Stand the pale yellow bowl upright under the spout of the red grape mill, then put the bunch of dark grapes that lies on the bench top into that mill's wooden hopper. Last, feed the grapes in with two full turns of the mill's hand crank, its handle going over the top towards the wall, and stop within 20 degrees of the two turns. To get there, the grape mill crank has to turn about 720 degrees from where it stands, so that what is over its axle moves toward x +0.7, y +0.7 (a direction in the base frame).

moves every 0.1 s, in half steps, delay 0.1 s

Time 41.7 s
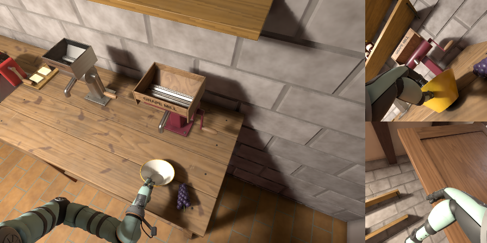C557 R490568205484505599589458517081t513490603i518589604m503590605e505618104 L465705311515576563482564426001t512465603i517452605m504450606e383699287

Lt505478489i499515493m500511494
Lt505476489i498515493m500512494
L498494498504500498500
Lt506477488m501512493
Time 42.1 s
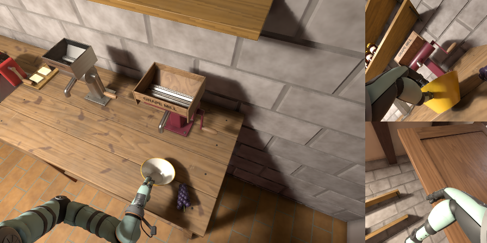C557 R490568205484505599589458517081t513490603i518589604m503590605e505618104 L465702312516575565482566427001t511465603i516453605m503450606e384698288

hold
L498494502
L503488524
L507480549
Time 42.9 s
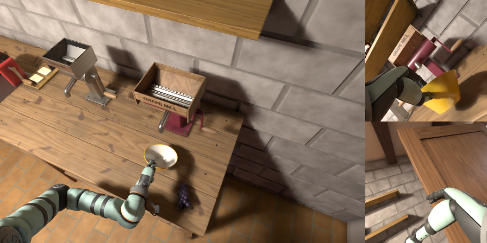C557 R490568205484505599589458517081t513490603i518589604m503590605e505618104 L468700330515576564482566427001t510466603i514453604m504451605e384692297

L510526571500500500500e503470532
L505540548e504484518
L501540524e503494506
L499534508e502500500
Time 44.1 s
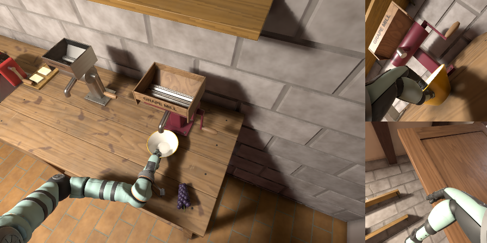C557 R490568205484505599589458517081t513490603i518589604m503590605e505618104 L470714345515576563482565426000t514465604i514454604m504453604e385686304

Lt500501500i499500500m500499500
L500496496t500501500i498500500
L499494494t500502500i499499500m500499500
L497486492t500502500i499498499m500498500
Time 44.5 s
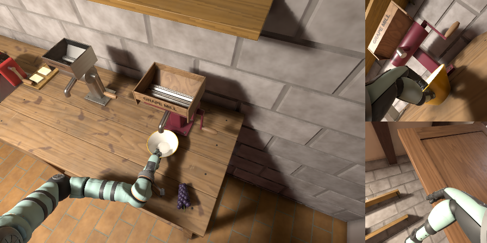C557 R490568205484505599589458517081t513490603i518589604m503590605e505618104 L470714345515576563482564426003t514467604i514452605m504451605e385686304

L495476487t500507500i499494499m500495500
L494468483t499513500i500488500m500489500
L494462479t499517500i501483501m500488500
L498452466500502500500t499519500i501480501m500486500e502502498
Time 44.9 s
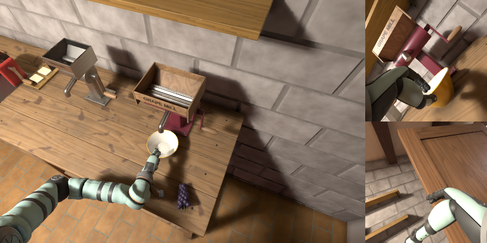C557 R490568205484505599589458517081t513490603i518589604m503590605e505618104 L470708342515577563482564426020t514476604i514445604m504443605e384687303

L509444451498506502500t499519500i503480501m500483500e510504497
L525448433497514506500t499518500i501483500m500481500e523508493
L540458419495524511500i502489500m500487500e535510492
L545466417493530513500t500507500i502495500e538506496
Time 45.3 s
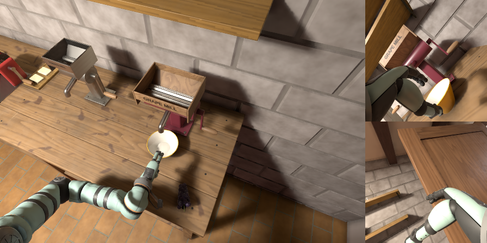C557 R490568205484505599589458517081t513490603i518589604m503590605e505618104 L474698330517578560474562426064t512499605i516421605m504422605e386688302

L544472419494532515500e538500500
L538482425496534515500e533494505
L533488434496534517500e527492507
L528494443498534516500e523488512
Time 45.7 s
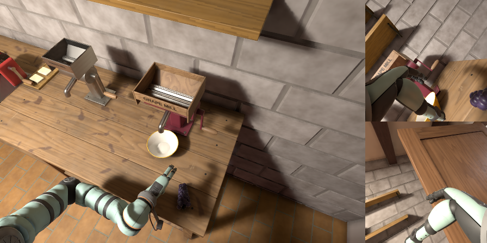C557 R490568204484505599589458517081t513490603i518589604m503590605e505618104 L484693312522583551449555433072t512503605i518418606m504419605e394688302

L524498447498534516500e520484516
L521502451500534516500e516480518
L519504456502534516500e514476521
L516508462502534516500
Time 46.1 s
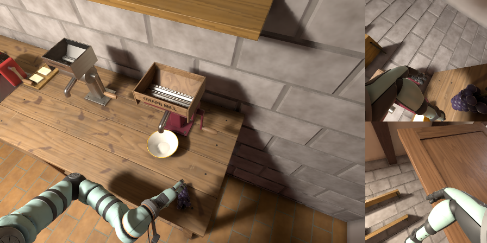C557 R490568204484505599589458517081t513490603i518589604m503590605e505618104 L490694301523586545427547449072t513503605i518418606m504419605e399685305

L513512468503534514500
L507514475503534514500
L502516484505532513500
L499518492505528512500
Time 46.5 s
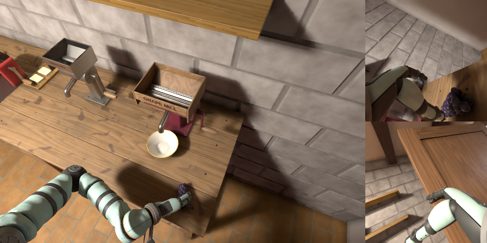C557 R490568204484505599589458517081t513490603i518589604m503590605e505618104 L493697294525587542412539472072t513503605i518418606m504419605e400679310

L496516498503522510500
L496508500503512506500
hold
hold
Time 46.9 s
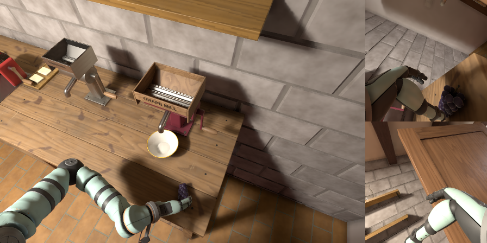C557 R490568205484505599589458517081t513490603i518589604m503590605e505618104 L492700294525587542407534485072t513503605i518418606m504419605e398674314

hold
hold
L502516514498502498500t500498500i500502500m500503500
L507538527498504498500t500497500i500501500m500501500e489486511
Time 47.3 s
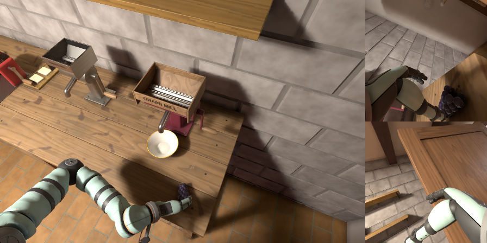C557 R490568204484505599589458517081t513490603i518589604m503590605e505618104 L493701294525587541407534485072t513503605i518418606m504419605e398674314

L511550531500504500500t500488501i499507501m500504500
L513554531500504500500t500499500i500501500m500501500
L513546525t500491501i500506501m500504500
L510536517t500504499i500499499m500499500
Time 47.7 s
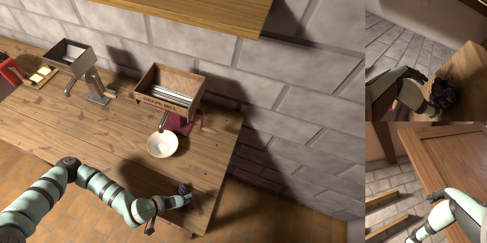C557 R490568205484505599589458517081t513490603i518589604m503590605e505618104 L496712301526588540407534487062t513497605i518422606m504422605e397673316

L507528511m500499500
L505518510
L500508504
hold
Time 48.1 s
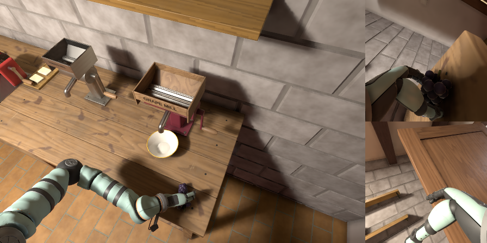C557 R490568204484505599589458517081t513490603i518589604m503590605e505618104 L497718304527588540407534488065t512500604i518422605m504421605e397674314

L498498500
hold
Lt500496500i500503500m500503500
Lt500494500i500505500m500505500
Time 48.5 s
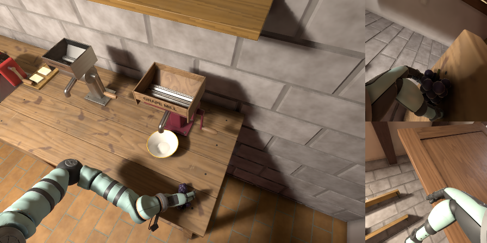C557 R490568205484505599589458517081t513490603i518589604m503590605e505618104 L497719304527588540407534488066t512500604i518422605m504421605e397674314

Lt500494500i500505500
Lt500494500i500505500m500505500
Lt500495500i500505500m500505500
Lt500495500i500505500m500505500
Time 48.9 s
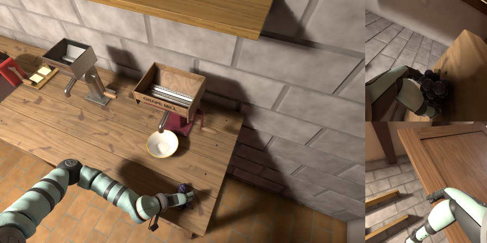C557 R490568205484505599589458517081t513490603i518589604m503590605e505618104 L497719304527588540407534488053t513493604i517428605m504427605e397674314

Lt500495500i500505500m500505500
Lt500495500i500501500m500505500
Lt500496500m500505500
Lt500496500i500499500m500505500
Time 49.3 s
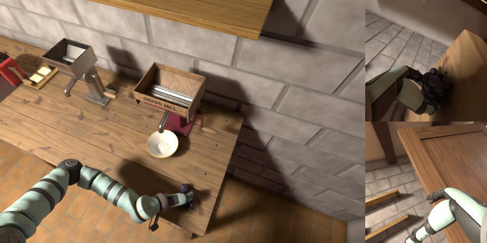C557 R490568205484505599589458517081t513490603i518589604m503590605e505618104 L497719304527588540407534487043t513487604i517431605m504433605e397674314

Lt500496500m499500500
Lt500496500
Lt500498500i500502500m500502500
Lt500494499i500505500m500504499
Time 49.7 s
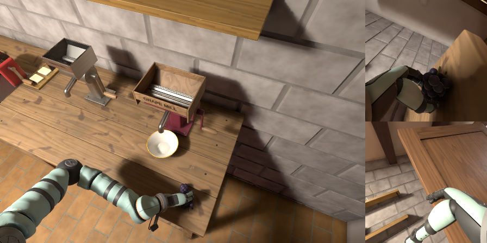C557 R490568205484505599589458517081t513490603i518589604m503590605e505618104 L497719304527588540407534488040t513485604i517430605m503434605e397674314

Lt501491499i500508500m500505499
Lt501491498
Lt501489498i500507499m500505499
Lm500505499
